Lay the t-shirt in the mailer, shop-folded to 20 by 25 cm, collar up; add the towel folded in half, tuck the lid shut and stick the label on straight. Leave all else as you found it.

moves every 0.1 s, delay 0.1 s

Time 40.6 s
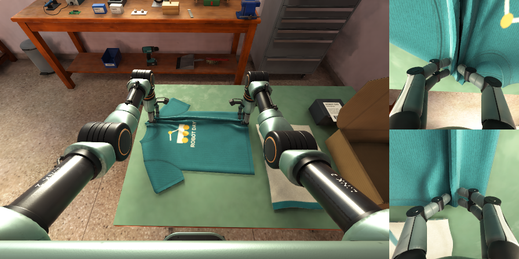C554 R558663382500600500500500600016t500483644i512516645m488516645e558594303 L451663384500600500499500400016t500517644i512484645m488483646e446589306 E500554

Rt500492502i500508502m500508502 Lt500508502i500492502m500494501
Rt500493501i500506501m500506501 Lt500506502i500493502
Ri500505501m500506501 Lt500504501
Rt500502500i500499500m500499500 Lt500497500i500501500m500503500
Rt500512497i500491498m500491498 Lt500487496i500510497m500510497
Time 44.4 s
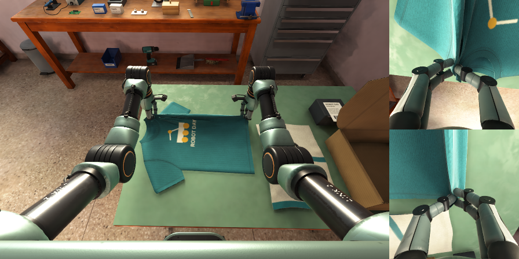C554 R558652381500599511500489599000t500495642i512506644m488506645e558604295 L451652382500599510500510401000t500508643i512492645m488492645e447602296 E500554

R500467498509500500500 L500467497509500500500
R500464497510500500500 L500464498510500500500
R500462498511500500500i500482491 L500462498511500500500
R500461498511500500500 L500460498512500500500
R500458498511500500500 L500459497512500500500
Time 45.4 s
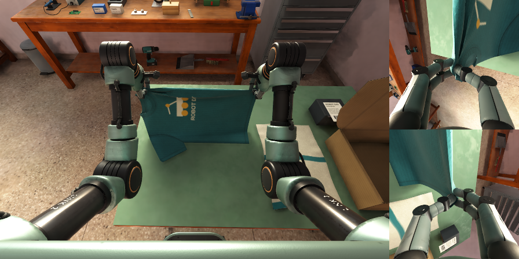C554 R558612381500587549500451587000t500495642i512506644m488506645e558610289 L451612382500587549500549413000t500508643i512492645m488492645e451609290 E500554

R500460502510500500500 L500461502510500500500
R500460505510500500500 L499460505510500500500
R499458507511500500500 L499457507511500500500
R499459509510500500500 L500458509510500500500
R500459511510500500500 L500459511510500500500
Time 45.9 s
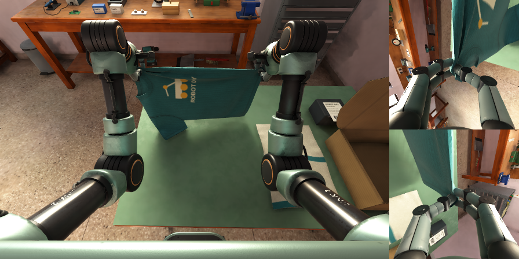C554 R558593383500578563500437578000t500495642i512506644m488506645e558606294 L451593384500578563500563422000t500508643i512492645m488492645e452605293 E500554

R501463511509500500500 L500464511509500500500
R500467511508500500500 L500468511508500500500
R500474511506501500500 L500474510506500500500
R500480510505500499500 L500480510505500500500
R500486509503500499500t500522486 L499486509
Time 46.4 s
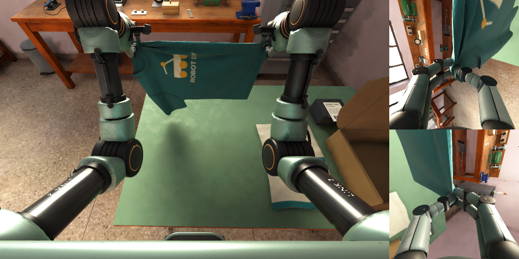C554 R558572391500566575501425566000t500495642i512506644m488506645e558598300 L451572391500566575500575434000t500508643i512491645m488492645e452597300 E500554

R500490508502500500500 L499490508502500500500
R500492508502500500500 L500492509502500500500
R500493508502500500500 L500492509502500500500
R500494509 L500493508
R500494508501500500500 L499494508501500500500
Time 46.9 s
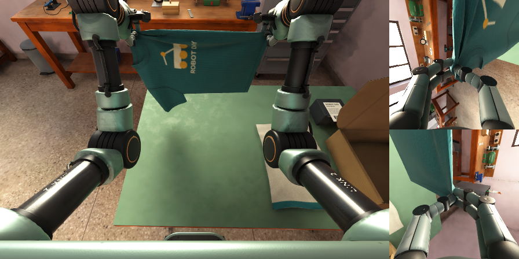C554 R558567396501563578500422563000t500495642i512506644m488506645e558594303 L451567397500563578500578437000t500507643i512491645m488492645e451593303 E500554

R500494507 L499495507502500500500
R500496506501500500500 L500496505
R500497504 L500497504
R500497501501500500500 L500497502
hold
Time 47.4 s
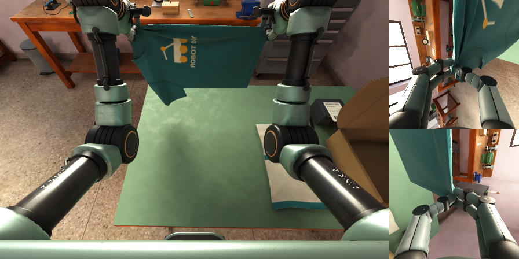C554 R558565400501562578500422562000t500495642i512506644m488506645e558591305 L451565401500562579500579438000t500507643i512491645m488492645e450590305 E500554

R500498499
hold
hold
hold
hold
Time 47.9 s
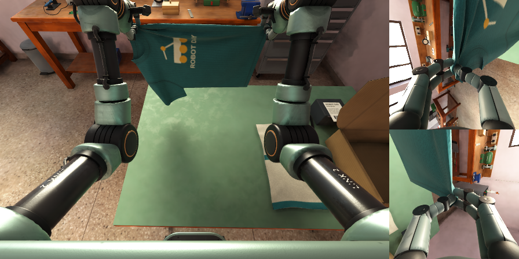C554 R558564401501562579500421562000t500495642i512506644m488506645e558590305 L451565402500562579500579438000t500507643i512491645m488492645e450590305 E500554

hold
hold
hold
hold
hold
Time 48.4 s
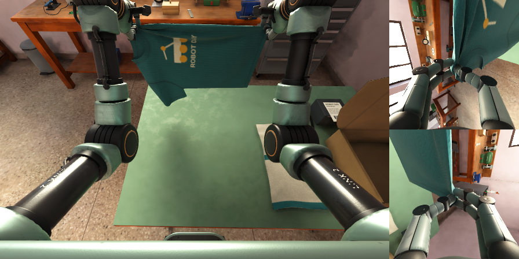C554 R558564401501562579500421562000t500495642i512506644m488506645e558590305 L451565402500562579500579438000t500507643i512491645m488492645e450590305 E500554

hold
hold
hold
hold
hold
hold
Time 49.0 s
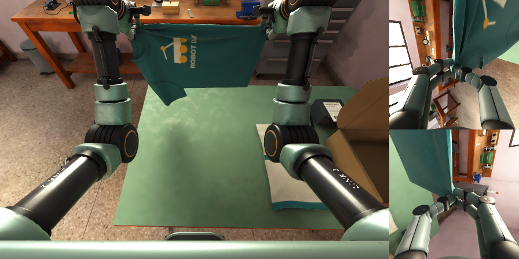C554 R558564401501562579500421562000t500495642i512506644m488506645e558590305 L451565402500562579500579438000t500507643i512491645m488492645e450590305 E500554

R500503496 L500503496
R500507492 L500507493
R500509490499500500500 L500509490499500500500
R500509489 L500509489
R500511488499500500500 L499511488
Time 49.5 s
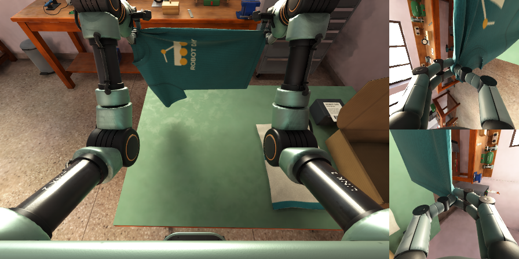C554 R558567398501562579500421562000t500495642i512506644m488506645e558593303 L451567399500562578500578438000t500507643i512491645m488492645e451593303 E500554

R500513487 L499513487499500500500
R499514486499500500500 L500513485
R500515483498500500500 L500515483499500500500
R500517480498500500500 L499518481498500499500
R500519479498500500500 L499519479497500499500
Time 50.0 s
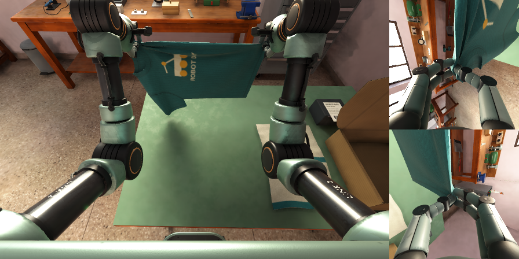C554 R558575391501564577500423564000t500495642i512506644m488506645e558601298 L451575392501563577500577437000t500507643i512491645m488492645e452600297 E500554

R499522476498500500500 L499521476497500499500
R500522474497500500500 L500523474497500498500
R500523473497500500500 L500524472497500498500
R500524472497500500500 L500524472497500498500
R500525471497500500500 L499525471497500498500
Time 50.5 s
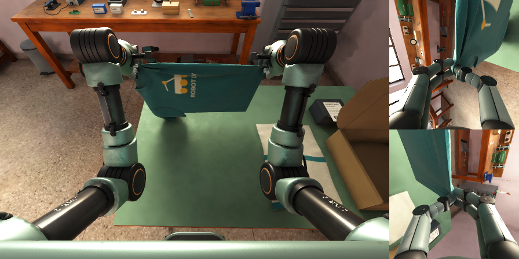C554 R558586380500567575500425567000t500495642i512506644m488506645e557611287 L451586381502567574502574433000t500507643i512491645m488492645e453610287 E500554

R499526470497500500500 L499525471497500498500
R499526470497500500500 L499526470497501498500
R500525470497500500500 L500524471497501498500
R500525471496500500500 L500515482498500499500
R500525472 L500506493
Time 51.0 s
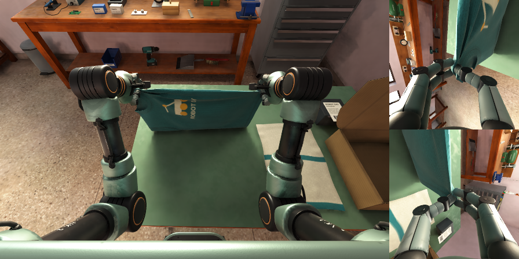C554 R558601365500570571500429570000t500495642i512506644m488506645e556622271 L451601366506570571504571429000t500507643i512491645m488492645e454620271 E500554

R500514484498500500500
R500504495
hold
hold
hold
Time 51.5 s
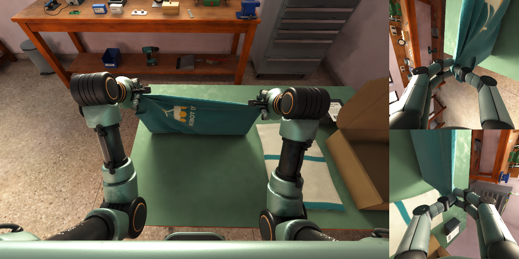C554 R558609356500573568500432573000t500495642i512506644m488506645e556625262 L451604363506571570505570428000t500507643i512492645m488492645e454621269 E500554

hold
hold
hold
hold
hold
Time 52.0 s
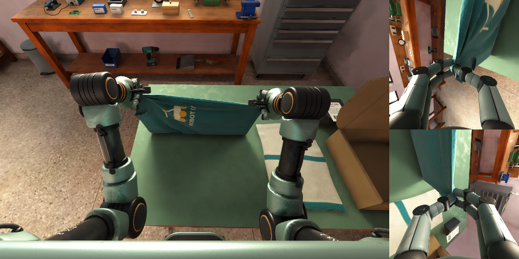C554 R558609356500573568500432573000t500495642i512506644m488506645e556625263 L451604363506571570505570428000t500507643i512492645m488492645e454621270 E500554

hold
hold
hold
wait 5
R500502495500500502500 L500506491499500497500
R500506492499500503500 L499513483498500495500
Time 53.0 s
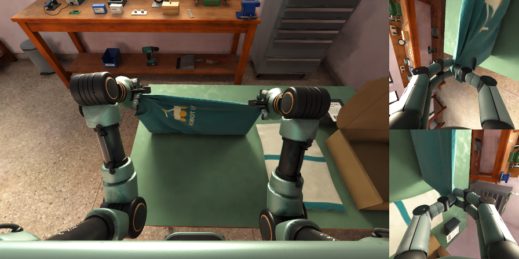C554 R558609356500573568500432573000t500495642i512506644m488506645e556625263 L451604363506571570505570428000t500507643i512492645m488492645e454621270 E500554

R500508490499500504500 L499516479497500494500
R500509489499500504500 L499517479497501494500
R500510488499500503500 L499518479498501495500
R500511487498500502500 L499518479498500496500
R500512486498500501500 L500518479498500497500
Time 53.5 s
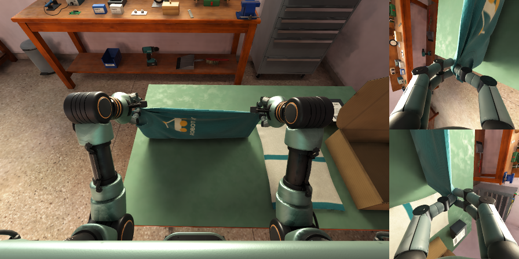C554 R558613352496574567504433574000t500495642i512506644m488506645e562627256 L451612354513573567510566425000t500507643i512492645m488492645e446626258 E500554

R500514484 L500519478498501498500
R500518481498500501500 L500522476497501499500
R500519478 L500522475498501499500
R500521477498499500500 L500522475498500498500
R500523475497499500500 L499523474497500499500
